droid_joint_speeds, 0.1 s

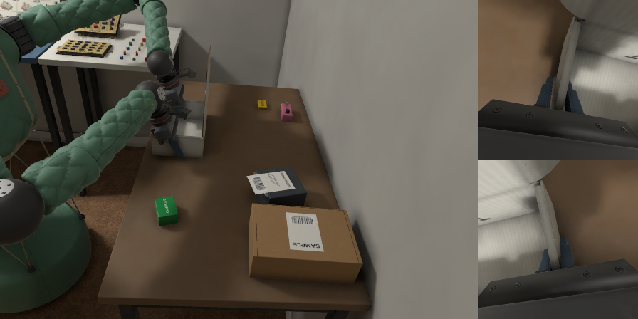R joints 91 48 -91 122 68 -84 76, 726 -150 19, 40 -1 -92, -1 -100 1, 9. L joints 108 39 -109 120 73 -73 84, 724 85 22, 40 0 -91, -2 -100 -1, 22. Torso joints 457. Base. Camera 831 -1078 704, 8 79 -60, 100 -3 9

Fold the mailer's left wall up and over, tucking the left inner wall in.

[0.28, 0.00, 0.09, 0.01, 0.31, -0.14, -0.05, 0.80, 0.25, 0.03, 0.14, 0.00, 0.33, -0.14, -0.13, 0.80, 0.001, 0.000, 0.000, 0.00]
